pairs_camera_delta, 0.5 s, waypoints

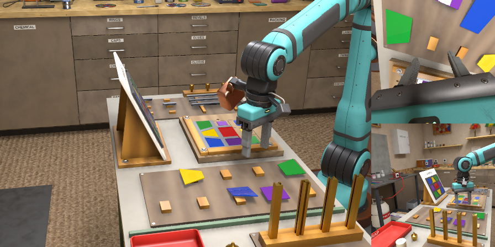R 175 60 1131, -2 91 42, -73 27 -63, 62. Camera 571, 1 -91 -41

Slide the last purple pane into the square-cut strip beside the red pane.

position x=+32 y=+72 z=-100 rotation rx=-0.7 ry=+28.4 rz=+12.4
